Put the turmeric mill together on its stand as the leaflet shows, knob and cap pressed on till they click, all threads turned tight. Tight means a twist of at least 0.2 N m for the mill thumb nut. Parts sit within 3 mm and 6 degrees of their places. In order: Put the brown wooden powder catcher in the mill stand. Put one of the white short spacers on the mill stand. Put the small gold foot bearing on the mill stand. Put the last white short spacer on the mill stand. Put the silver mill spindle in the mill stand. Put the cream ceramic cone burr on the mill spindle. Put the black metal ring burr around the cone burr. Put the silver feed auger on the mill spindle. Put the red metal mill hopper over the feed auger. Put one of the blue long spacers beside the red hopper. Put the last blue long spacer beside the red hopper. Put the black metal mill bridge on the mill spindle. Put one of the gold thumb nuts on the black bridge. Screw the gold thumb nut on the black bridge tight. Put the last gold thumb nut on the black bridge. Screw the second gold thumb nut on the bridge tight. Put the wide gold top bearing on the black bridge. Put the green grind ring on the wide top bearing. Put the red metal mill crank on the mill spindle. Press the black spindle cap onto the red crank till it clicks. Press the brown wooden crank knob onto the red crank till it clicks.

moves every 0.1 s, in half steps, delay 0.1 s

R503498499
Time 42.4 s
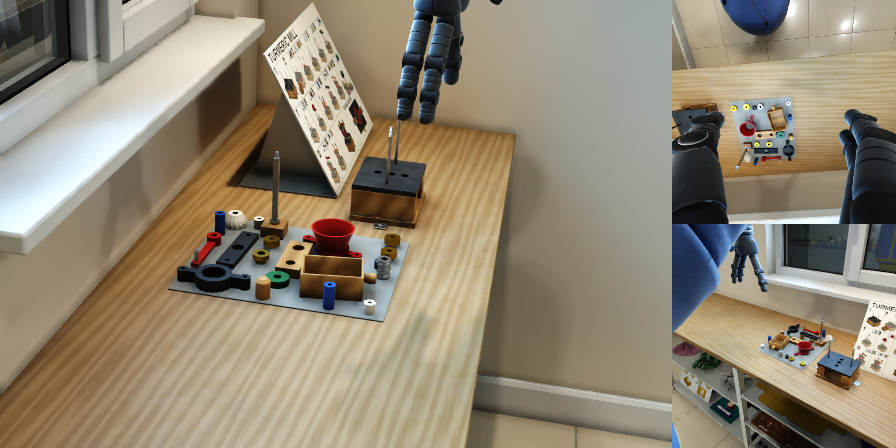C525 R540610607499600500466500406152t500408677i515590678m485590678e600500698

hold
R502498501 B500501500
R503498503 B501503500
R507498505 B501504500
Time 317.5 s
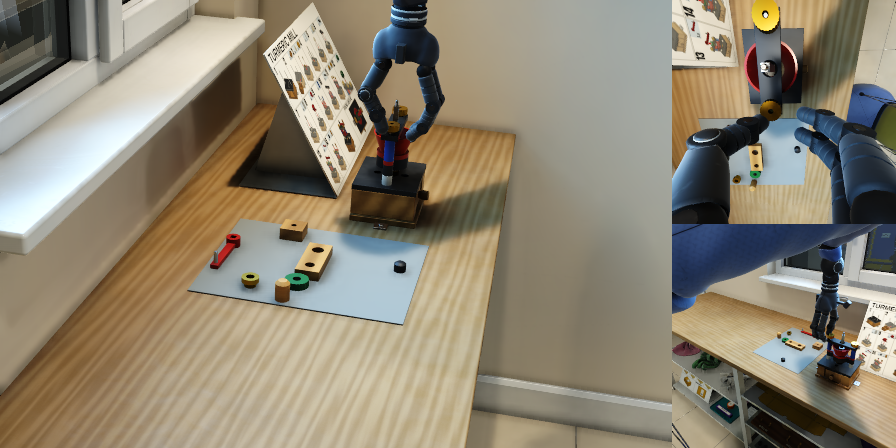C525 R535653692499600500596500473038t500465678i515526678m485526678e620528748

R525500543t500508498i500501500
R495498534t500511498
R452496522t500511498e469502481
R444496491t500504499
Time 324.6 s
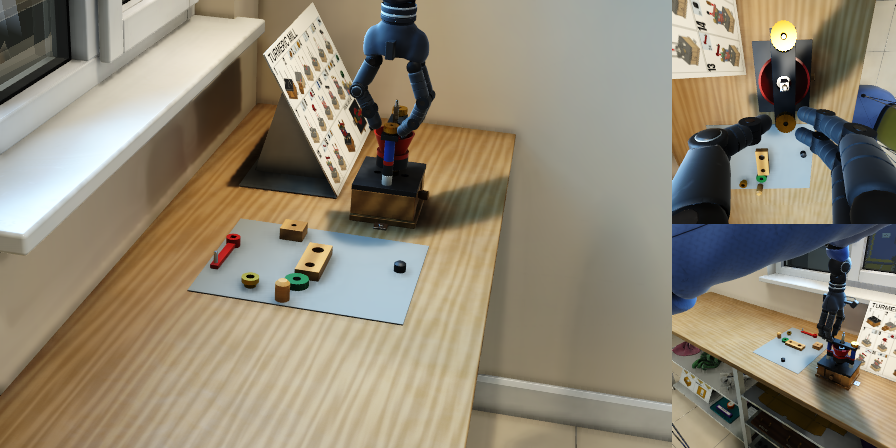C525 R532653695500600500596500472032t500472676i515527678m485527678e619529748

R518496491
R521496501
R531498515
R533498528t500505499
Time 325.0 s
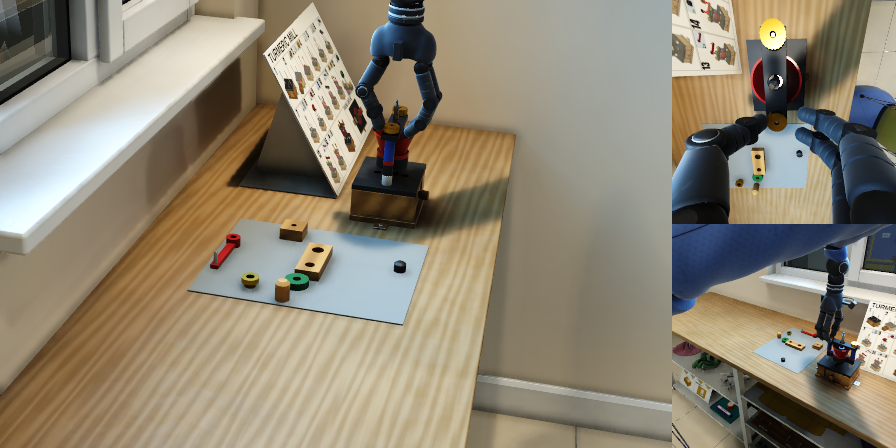C525 R535653695499600500596501473040t500464678i515527678m485527678e622529750

R495498532t500510498e507502505
R452496524t500511498e470500481
R443496493t500504499
R462498464502500501500t500499500
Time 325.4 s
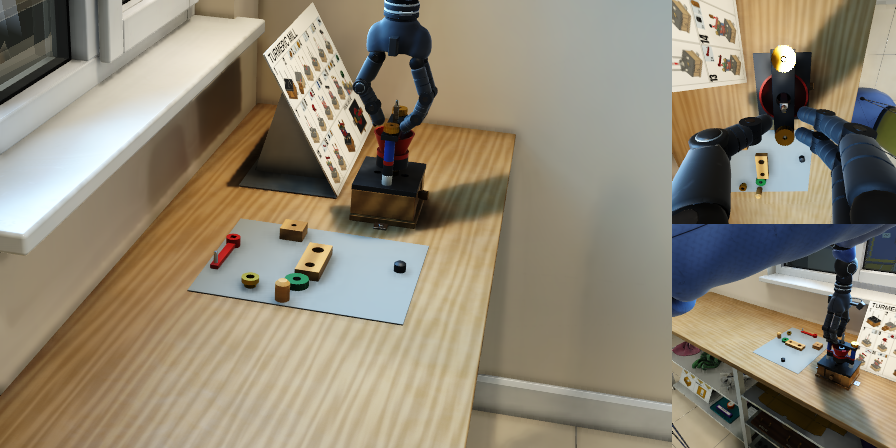C525 R530653700501600499596499473033t500474676i515527678m485533679e619529748

R477498445m500493499
R492498442m500490498
R528496455i500492498m500495499
R562496479i500490498m500499500e536498525
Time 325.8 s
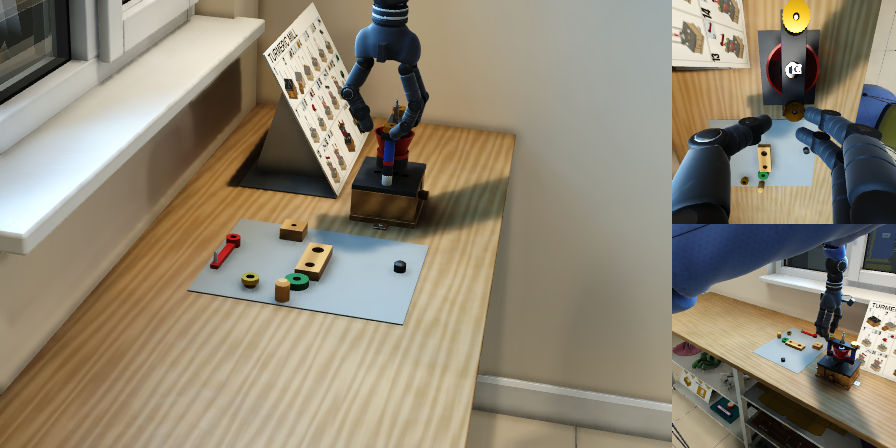C525 R530653690500600500596500473033t500472676i515529679m485526678e615529745

R550496513i500496499
R519496536i500499500
R516500546i500501500
R525500543t500508498
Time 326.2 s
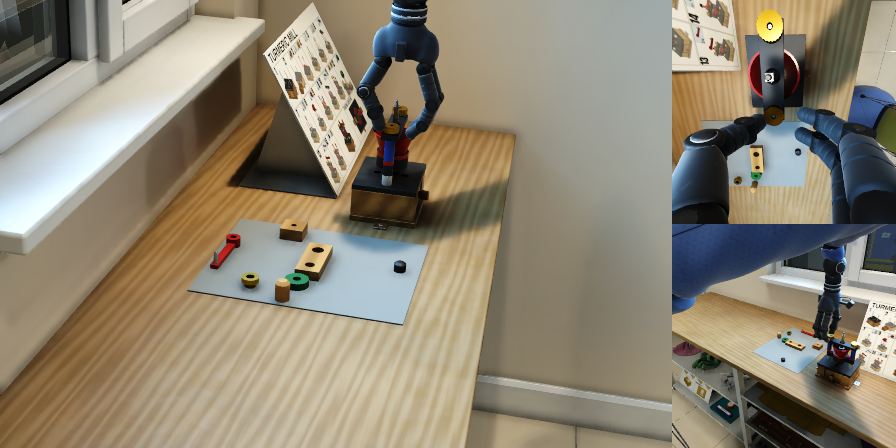C525 R535653695499600500596501473039t500464678i515526678m485526678e622529750

R496500535t500511498
R454496524t500512498e472504484
R443496493t500504499e452500468
R462498464t500499500e457502472
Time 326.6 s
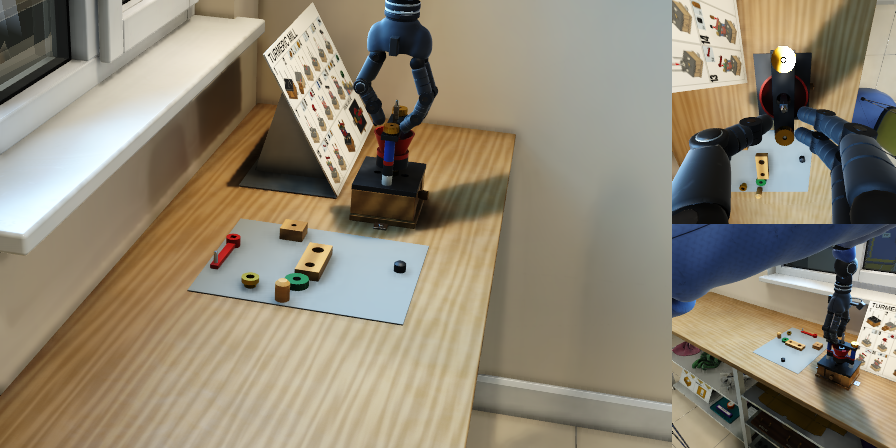C525 R530653700500600500596500473032t500475676i515527678m485533679e620529748

R477498445t500497501e462502474
R489498447m500490498
R510496478i500493499
R530496519i500489498m500499500
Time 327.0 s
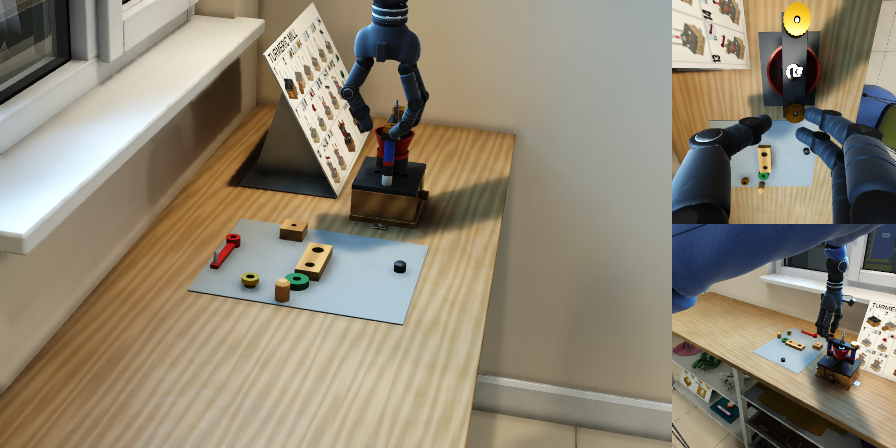C525 R528653692500600500596500473034t500472677i515533679m485526678e615528745

R527496526i500490498
R513498511
Ri500500501
Ri500502501
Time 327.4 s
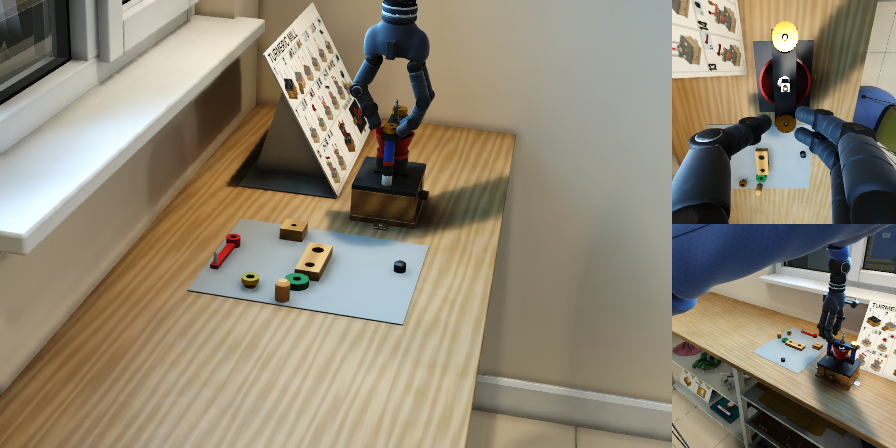C525 R531653695499600500596501473030t500472677i515524677m485526678e619529748

Ri500503501
hold
Ri500501500
hold
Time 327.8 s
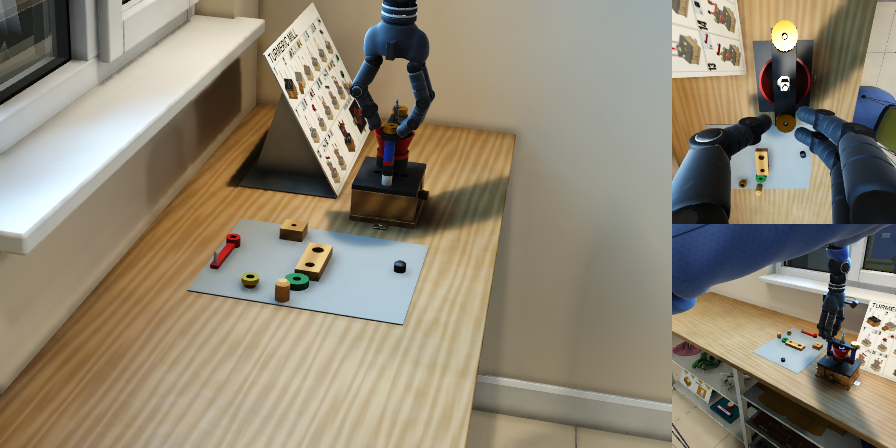C525 R531653695500600500596500473031t500472677i515526678m485526678e619529748

hold
R501496496500464500500
R501496496500428500500e496486492
R501496496500416500500
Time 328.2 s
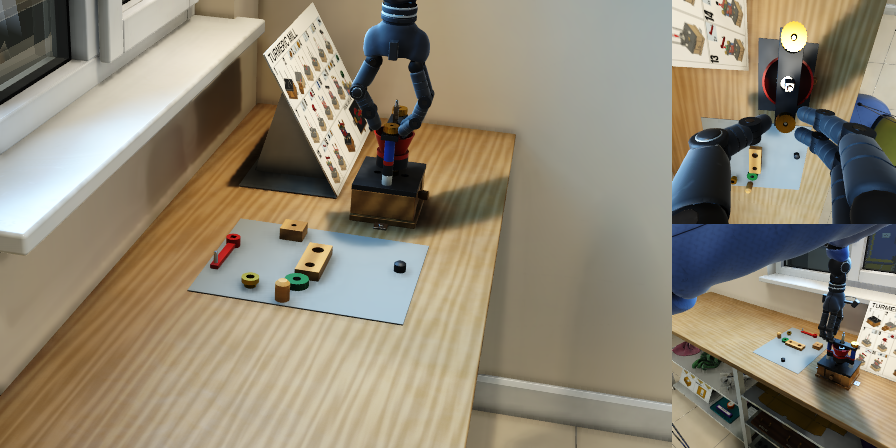C525 R531653695500600500600500498032t500472677i515526678m485526678e619527747

R501496496500420500500
R501498496500450500500
R501498496500482500500
hold
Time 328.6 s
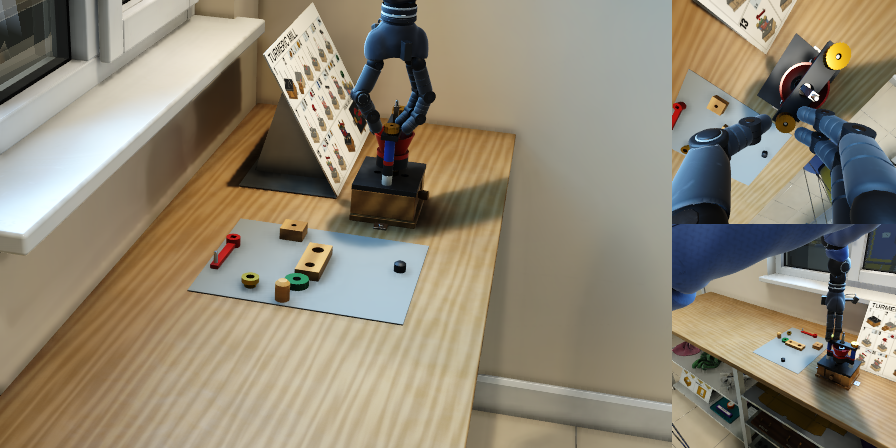C525 R531653695500600500593500536032t500472677i515526678m485526678e618525746

Rt500505500i500495500m500496500
Rm500495500
Rt500506500i500494500m500495500
Rt500506500i500494500m500495500
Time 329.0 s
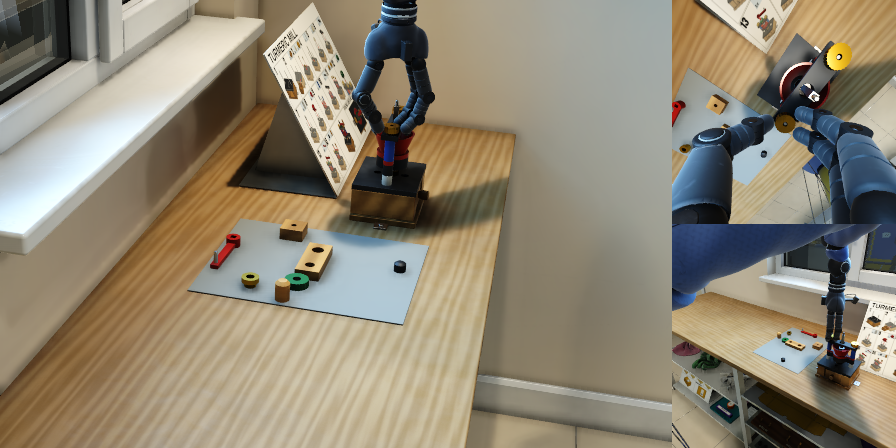C525 R531653695500600500593500536023t500477677i515522678m485522678e618525746

Rt500505500i500494500m500495500
Rt500500499i500494500m500495500
Rt500502499i500499499m500499499
Rt500511496i500493497m500494497
Rt500521492i500487494m500488495
Rt500526488i500481492m500482493
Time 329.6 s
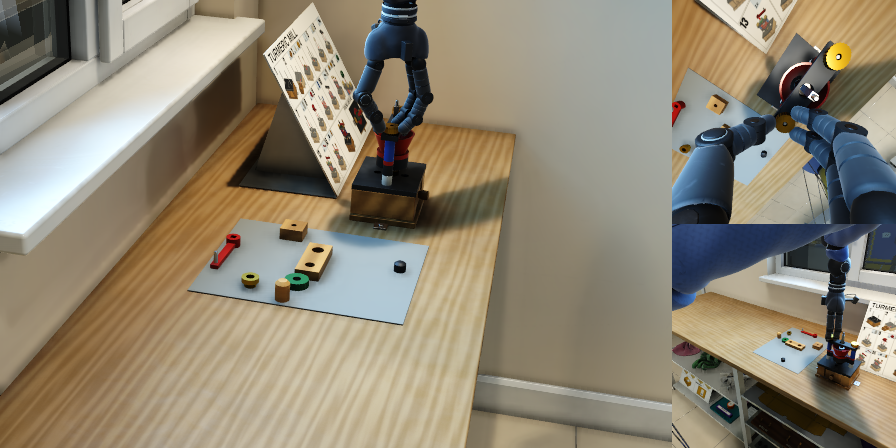C525 R531653695500600500593500536016t500479677i515518678m485518678e618525746

R501496498500506500500e500500500
R503496499500540500500t500524489e502508505
R503494499502576501500i500483493m500482493
R503494499502594501500
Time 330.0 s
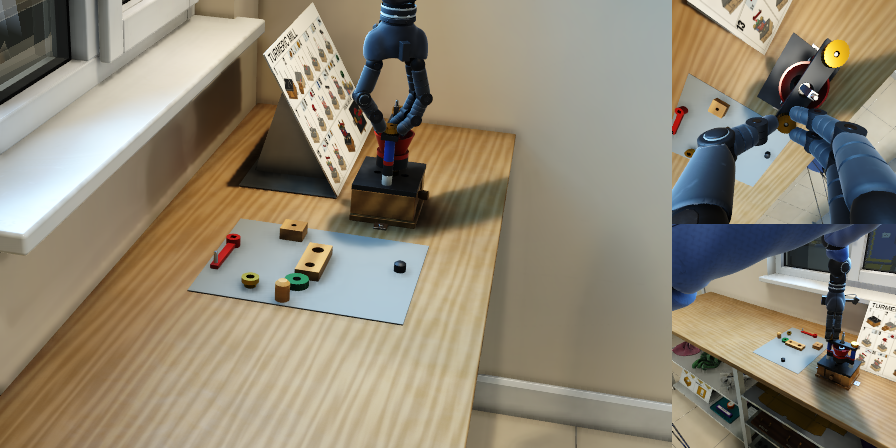C525 R531653695500600500599500516014t500481676i515516677m485518678e618527746

R503496499500598500500e504526514
R503494499500598500500
R503494499500598500500
R503496497502590501500e501522509
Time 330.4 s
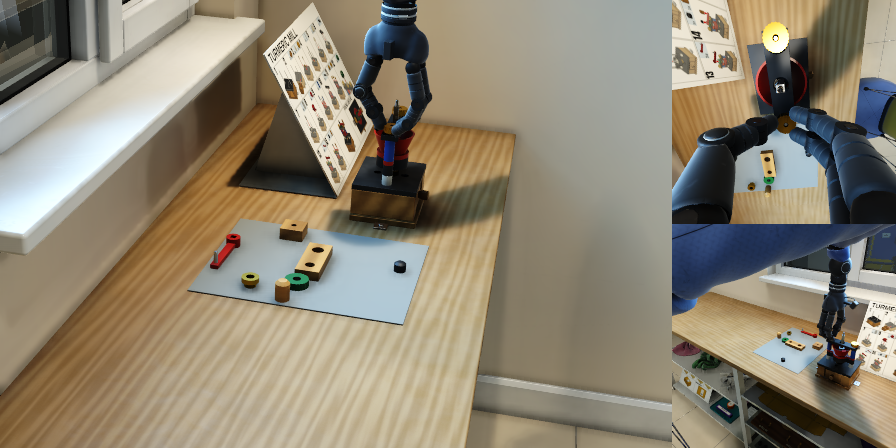C525 R531653696500600500585500447014t500481676i515516677m485518678e619532749

R501496496502554501500
R501494496500518500500
Ri500487494m500480492
hold
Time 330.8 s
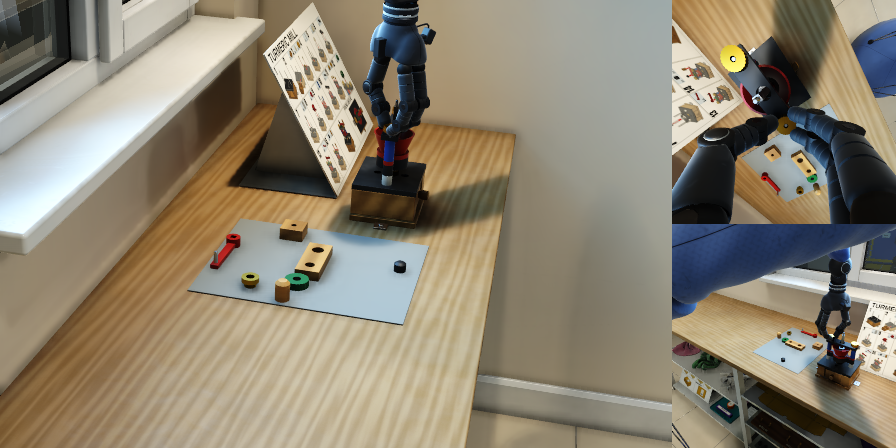C525 R532653696500600500563500423013t500481676i515514677m485519678e620533750

hold
R498490493t500517493i500491496m500485494
R498486493t500505498i500497499m500496499
Rt500499500i500501500m500501500
R499488496500494500500t500498500i500502500m500502500
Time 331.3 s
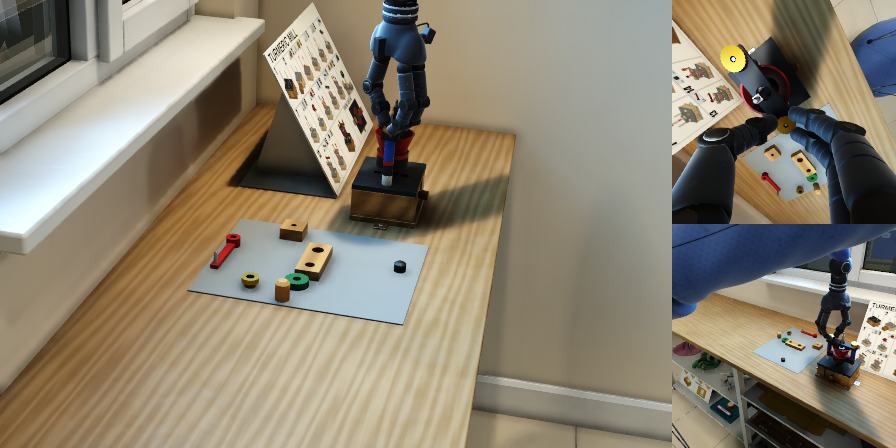C525 R532653696500600500563500423016t500480677i515515677m485520678e620532750

R498490495500460500500t500497500i500503500m500503500
R498494495500422500500t500496500i500505500m500505500e496486492
R499498496500406500500t500496500i500507500m500503500
R501498498499402502500i500507500e499482491
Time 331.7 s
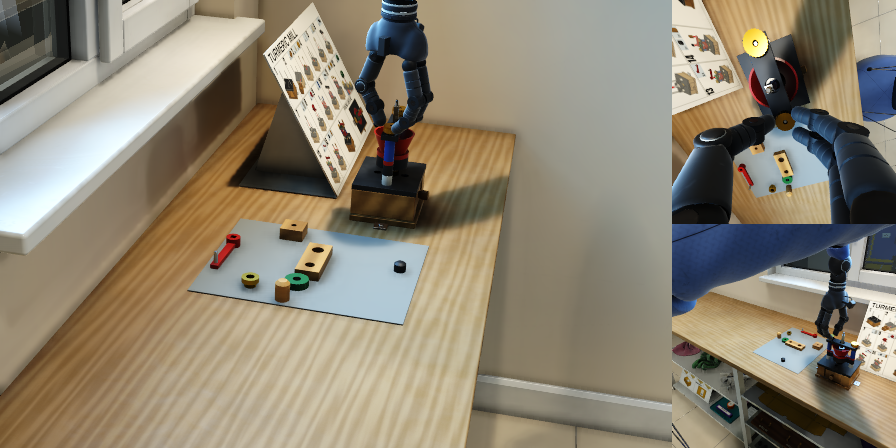C525 R531652695500600500592500460025t500475677i515521678m485524678e619529748

R501498496499402502500i500504500
R501496496500404500500
R501496496500414500500e495482490
R501496496500448500500
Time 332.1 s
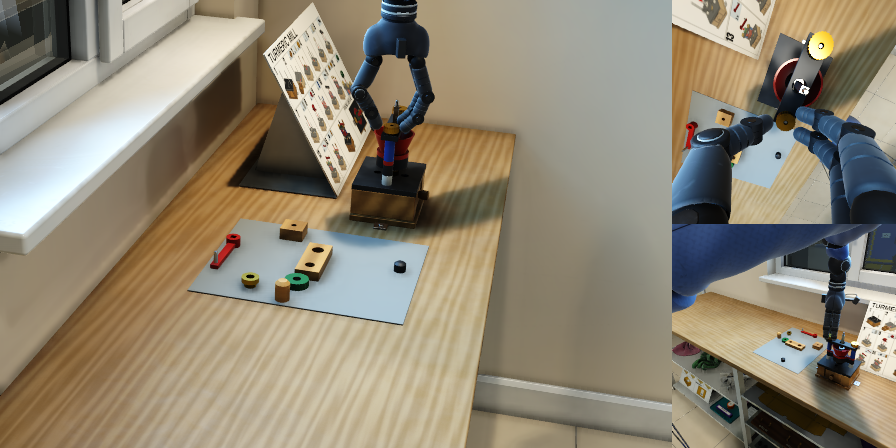C525 R531652695500600500596500528028t500474677i515525678m485524678e619525746

R501496496
R503498499500498500500
Rt500505500i500496500m500495500
hold
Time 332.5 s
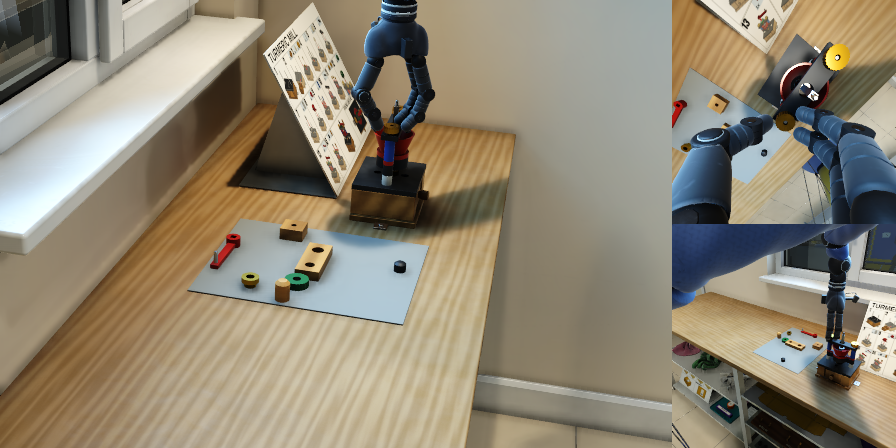C525 R531652695500600500593500536026t500475677i515524678m485524678e619524745

R501496496t500505500m500495500
Rt500505500i500496500m500494500
Rt500500499i500496501m500494500
Rt500499500m500499500
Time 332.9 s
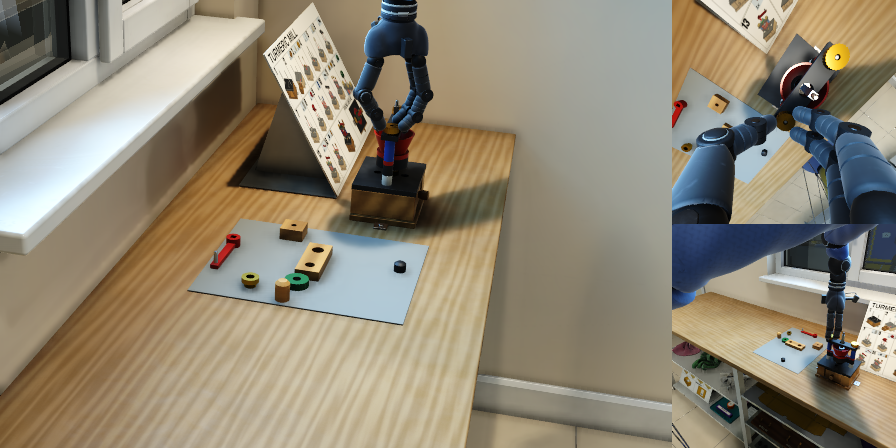C525 R531652695500600500593500536017t500479677i515519678m485518679e619524745

Ri500495500m500500499
Rt500501500i500499500m500497499
Rt500511497i500492497m500490497
Rt500517493i500488495m500485495
Rt500517493i500487494m500485494
R501504498t500513495i500488496m500488496
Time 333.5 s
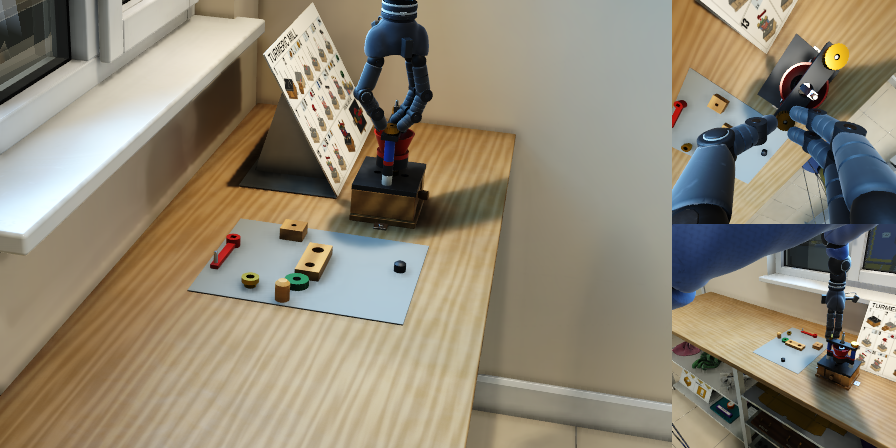C525 R531652695500600500593500536010t500483675i515516678m485514678e619524745

R501512498t500505499i500493498m500492498
R501516498t500503499i500493498m500492497
R499520497500508500500t500504499m500491497
R500522500500544500500t500505498i500492497
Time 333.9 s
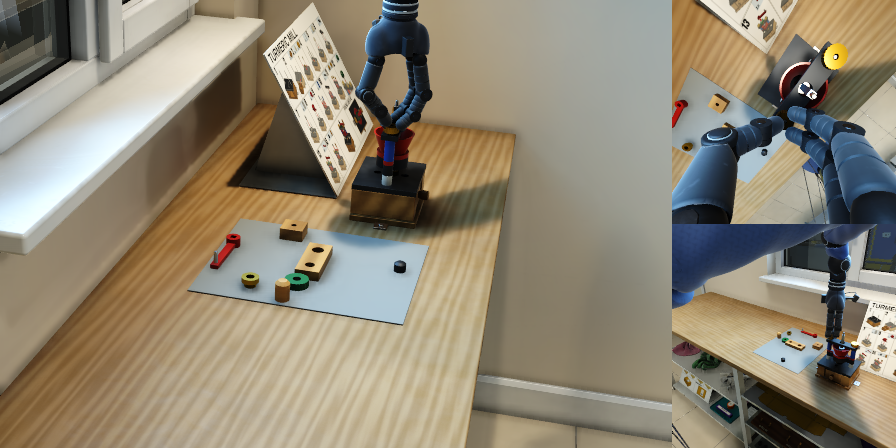C525 R532652695500600500594501535002t500489673i515514677m485513677e619524745

R500522500500578500500t500505498i500491497m500490496e498534512
R499520502501596498500t500506498m500489496e496534511
R502520501501600498500t500507498i500490496e496536511
R503520499500600500500i500489496m500487495e499538515
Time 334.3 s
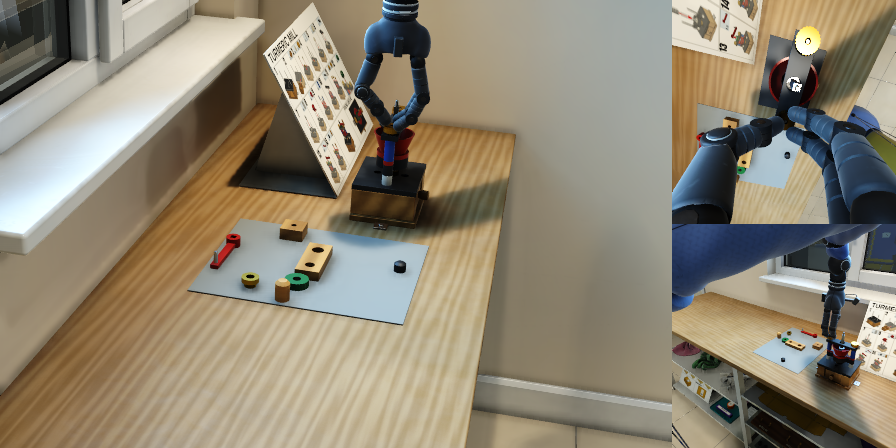C525 R531652695499600500598501480002t500489672i515514677m485515678e619528748

R503520499500600500500e499538515
R501520496501588498500t500505499i500492497e496536511
R500520494499554497500e494528506
R498520493t500502500i500497498m500487496
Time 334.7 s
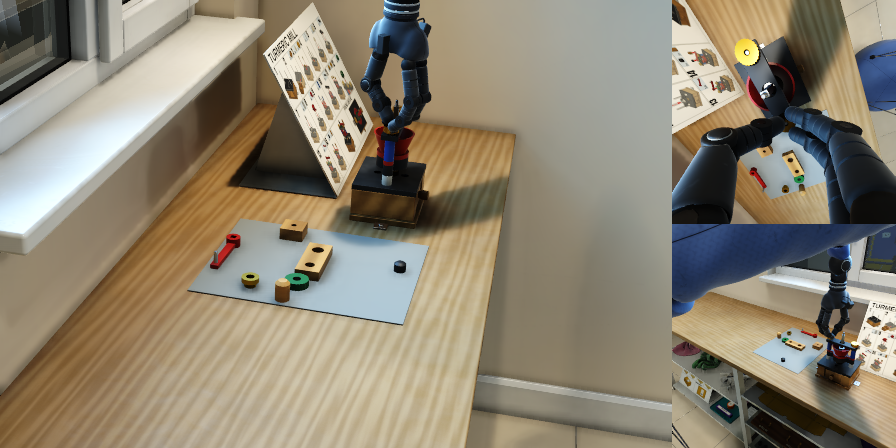C525 R532652696499600501567501426001t500490672i515509676m485518678e620532750

R498520493500506500500t500498502i500501499m500490497
R498520493500504500500t500495503i500503500m500492498
hold
hold
